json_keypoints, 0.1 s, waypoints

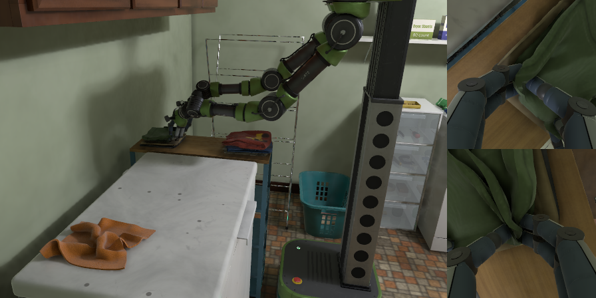R 788 -74 901, 33 19 -93, -27 -92 -28, 3, tips 0 -17 145, 12 3 146, -12 2 146. L 792 49 904, 41 -12 -91, 67 -64 38, 0, tips 0 12 144, 12 -4 146, -12 -6 146. Base. Camera 217 1648 1496, 19 -91 -36, -98 -21 2
{"right": {"points": [748.6, -96.1, 1012.5, 791.0, -63.5, 904.4, 784.7, -84.3, 898.1], "thumb": [0.0, -17.2, 144.9], "index": [11.5, 3.0, 146.0], "middle": [-11.5, 2.2, 146.0]}, "left": {"points": [742.9, 62.8, 1012.4, 798.4, 42.4, 907.5, 785.0, 55.1, 899.9], "thumb": [0.0, 11.8, 144.2], "index": [11.5, -4.2, 146.5], "middle": [-11.5, -6.3, 145.9]}, "base": [0.0, 0.0, 0.000]}

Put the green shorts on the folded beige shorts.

{"right": {"points": [747.2, -96.0, 1010.9, 789.8, -64.8, 902.7, 784.4, -83.2, 897.1], "thumb": [0.0, -17.1, 142.9], "index": [11.5, 13.8, 145.5], "middle": [-11.5, 13.0, 145.4]}, "left": {"points": [741.4, 62.6, 1011.5, 798.3, 42.6, 907.3, 785.0, 55.3, 899.5], "thumb": [0.0, 15.8, 143.2], "index": [11.5, -14.0, 145.0], "middle": [-11.5, -14.7, 145.4]}, "base": [-0.1, 0.6, 0.000]}
